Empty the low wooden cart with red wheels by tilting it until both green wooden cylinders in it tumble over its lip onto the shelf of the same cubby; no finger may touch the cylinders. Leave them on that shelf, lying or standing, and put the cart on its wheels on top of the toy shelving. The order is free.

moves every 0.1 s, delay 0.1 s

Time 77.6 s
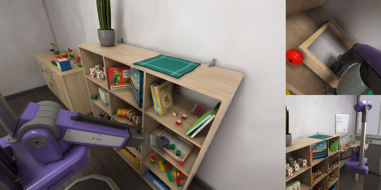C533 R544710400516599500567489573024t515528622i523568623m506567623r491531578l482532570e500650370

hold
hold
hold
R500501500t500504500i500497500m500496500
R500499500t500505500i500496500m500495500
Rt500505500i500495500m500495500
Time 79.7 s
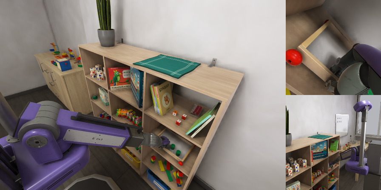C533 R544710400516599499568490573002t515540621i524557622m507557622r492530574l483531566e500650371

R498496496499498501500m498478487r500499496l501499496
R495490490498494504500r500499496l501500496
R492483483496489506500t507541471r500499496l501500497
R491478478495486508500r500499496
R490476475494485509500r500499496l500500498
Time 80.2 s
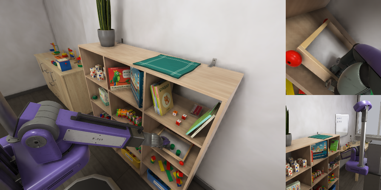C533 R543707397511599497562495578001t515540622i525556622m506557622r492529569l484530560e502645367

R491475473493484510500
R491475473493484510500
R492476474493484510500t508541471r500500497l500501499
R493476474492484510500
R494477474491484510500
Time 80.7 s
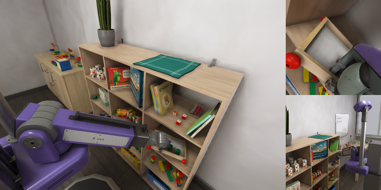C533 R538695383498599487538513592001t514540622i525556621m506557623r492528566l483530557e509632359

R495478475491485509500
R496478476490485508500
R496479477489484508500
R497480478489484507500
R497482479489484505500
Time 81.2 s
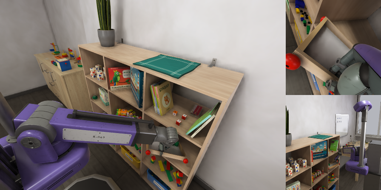C533 R535684370490594468509532594001t514540622i525556621m506557623r492528564l483531556e518621356

R498483481488485503500
R498485483487485501500
R499487485487484500500
R500489486487484498500t510541471m498477486r500501498
R502490487488485496500
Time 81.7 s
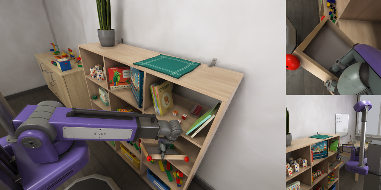C533 R535676360498585448482551584001t514540622i525555621m506557622r492528564l483531556e520614359

R503491488488485495500
R504492489489485494500
R505492491489485494500
R506493492489485493500
R507494494489485493500
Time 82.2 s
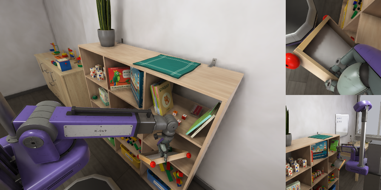C533 R538671354522573435468569565001t515540622i525556621m507557622r492529563l483531556e515611364

R508494495489485492500
R510493497489485492500
R511493498489486492500
R511494499489486493500
R511494500489486492500
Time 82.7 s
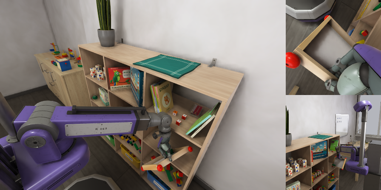C533 R544668351549555432464584542001t515540622i525556621m507556622r492529563l483531556e509612369

R511493501488486492500
R511493502488486492500
R512494503488486491500
R511495505489487491500
R510497507489487490500
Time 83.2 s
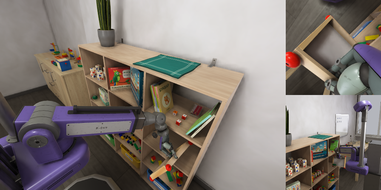C533 R550664352571533438470594516001t516539622i525556621m507556622r492529563l483531556e503615373

R509498507489488489500
R508499509490488488500
R508500512490488488500
R509502516490489487500
R511504521490490486500
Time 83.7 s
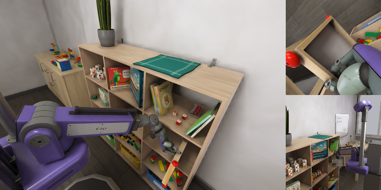C533 R556663357588507452489599493001t516539622i525556621m507556622r492529563l483531556e495623377

R512506525490492485500
R512509528490493484500
R509511529491494484500
R506513529491495483500
R501514525491496483500
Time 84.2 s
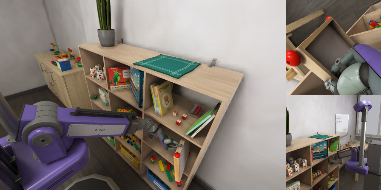C533 R561665371591476466517596477001t516539622i525556621m507556622r492529563l483531556e493640386

R496515519490496483500
R491515513491496485500t508542470m498479487l501500501
R489514508493496487500
R491509505496496491500
R495504502
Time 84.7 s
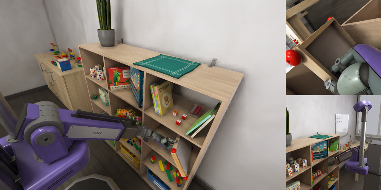C533 R558672381581447477545583466001t516539622i525556621m506556622r492529563l483531556e490661393

hold
hold
hold
R493494492502505501500
R485487484504510503500
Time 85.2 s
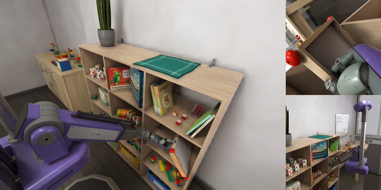C533 R557673381580443480548581466001t516539622i525556621m506556622r492529563l483531556e489664393

R478480478506513504500
R475476475508516505500
R473477474509517505500
R473480475509518505500
R473485476508518505500
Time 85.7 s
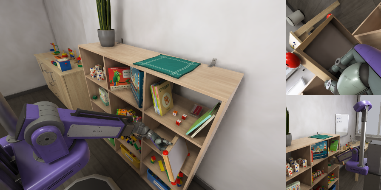C533 R547665370577453456534588466001t515539622i525555621m506556622r492529563l483531556e484650392

R473491477508517505500
R473497478509517505500
R473502479510518505500
R474506480510518505500
R475509482509517505500
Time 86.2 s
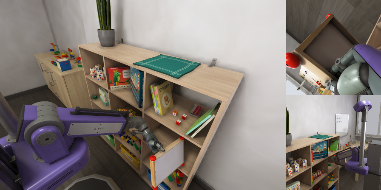C533 R533662357564469429515595472001t515539622i525555621m506556622r492529563l483531556e482639390

R475511483510517505500
R477512484510517505500
R478512485510518504500
R480512487510518503500
R482511489510518503500
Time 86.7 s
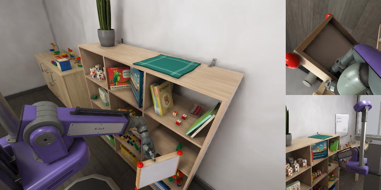C533 R520668348542488410499599486001t515539622i525555621m506556622r492529563l483531556e484636386

R483510491510518503500
R485509492510517502500
R487509494510517501500t508543470i494478490
R489507495510518501500
R490505495509518502500
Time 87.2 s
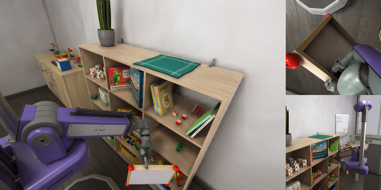C533 R510675343513506401493600505001t515539622i524555621m506556622r492529563l483531556e490633381

R492503495509518502500
R494501496509517501500
R496499497510518500500
R497496498510518500500
R499493497509517499500
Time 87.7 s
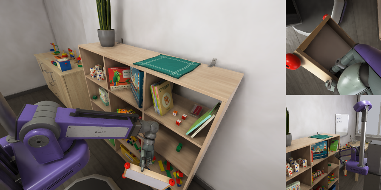C533 R506677341482522404494597523001t514540622i524555621m506557622r492529563l483531556e498630373

R500490496509517499500
R502486496509517499500
R504482495510517498500
R506478494510517497500
R507473493510517496500
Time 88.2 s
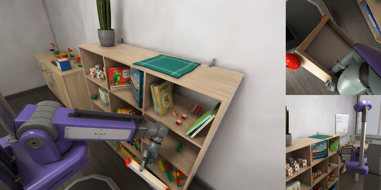C533 R505672340455538419505592540001t514540622i524555621m506557622r492529563l483531556e506621362

R509468492509516495500
R509464490509516494500
R511458488509516493500
R512452487509515492500
R513447486509514491500
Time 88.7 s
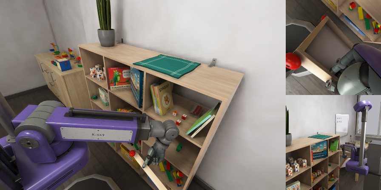C533 R509656337439555443526582551001t514540622i524555621m506557622r492529563l483531556e511603346

R512444485508513490500
R511443485507511489500
R510443486506510489500
R509443488505508489500
R508444489504507489500
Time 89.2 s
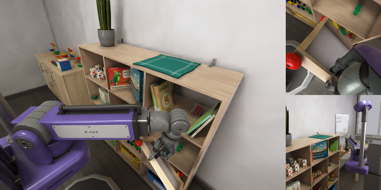C533 R516629330440573466551567554001t514540622i524556621m506557623r492529563l483531556e509577331

R505447491504506489500
R503455493503505490500
R501472496502503494500
R501489499t510542470m499477485
hold
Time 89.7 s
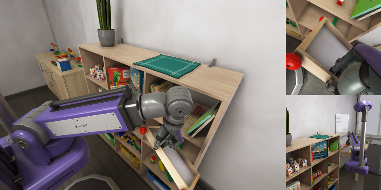C533 R519606327451584477567553552001t514540622i524556621m506557623r492529563l483531556e503557324

hold
hold
R500497501
R500491501e499491500
R500483500e499483500
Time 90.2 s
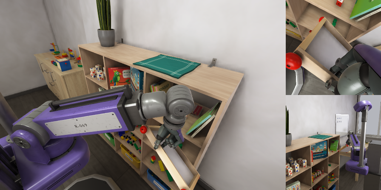C533 R519605327450584477567554552001t514540622i524556621m506557623r492529563l483531556e504557324

R499476500500500499500e498477500
R499474500e498475500
R499475500e499476500
R500476500e500476500
R500475500e500476500
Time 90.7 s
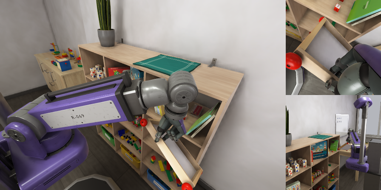C533 R519594327451584477567553552001t514540622i524556621m506557623r492529563l483531556e504546324

R500476500e500477500
R500481500e499480500
R500489501t511541471i495477489m498476485e499488501
hold
hold
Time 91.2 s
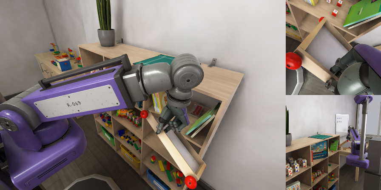C533 R519585327451584477567553552001t514540622i524556621m506557623r492529563l483531556e504536324

hold
hold
hold
R501485499502502496500
R501470499504504492500
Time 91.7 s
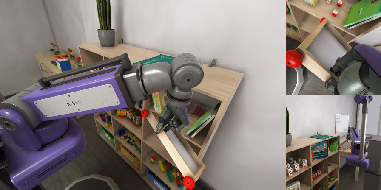C533 R519585327451584477567553552002t515540622i523556621m507557623r492529563l483531556e504536324

R499455502505505489500
R497446507505505487500
R496443514504504487500
R497444521504504488500
R500448527504504490500
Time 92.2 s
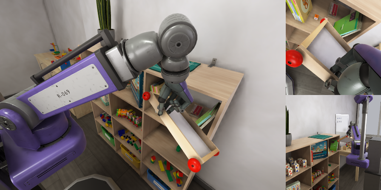C533 R519563330465593487579536550002t515540622i523556622m507557623r492529563l483531556e495519323

R503451532504505492500
R506455537504505494500
R507458541504504496500
R506462544503503497500
R506465547503502498500
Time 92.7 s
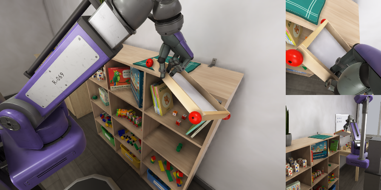C533 R521539347477597495586523545002t515540622i523556622m507557623r492529563l483531556e491501334

R505468550502502498500
R504471552
R503474553
R502476553
R500477554501498500500
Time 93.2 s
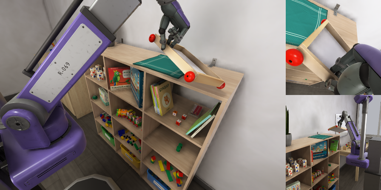C533 R522524372478598497588521543002t515540622i523557622m507557623r492529563l483531556e493487355

R497479555501497500500
R495482555500496500500t509540472m497476484
R492485556500496500500
R489489555501495501500
R485492556501494501500
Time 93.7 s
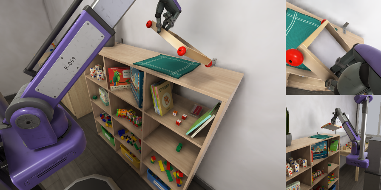C533 R520514400478597496585522547002t515540622i523557622m507557623r492529563l483531556e493477378

R482494555501493501500
R480495554501493501500
R478496553501492502500
R476498552500492502500
R473499550500491502500
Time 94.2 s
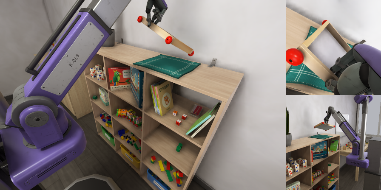C533 R510511429475597493578524557002t515540622i523557622m506557622r492529563l483531556e488473402

R471501550500491502500
R469503549500490502500
R468505547500490502500
R468507545500490502500
R467510544500490502500
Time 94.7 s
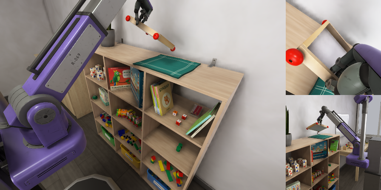C533 R494512454473595487567528568002t515540622i523557622m506557622r492529563l483531556e479473424

R468513542500491502500
R469515538501492502500
R473516532501493501500
R476517527501494501500t508540473i495477490m498475484
R480517522501495500500
